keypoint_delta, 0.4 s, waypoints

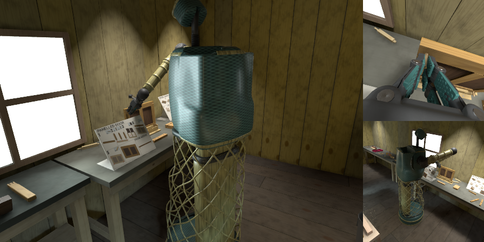R -444 455 1809, -61 69 40, 55 0 83, 7. Base. Camera 738, -1 29 96, 100 4 0

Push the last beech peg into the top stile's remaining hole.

R500499499492501487509500512 B500500500
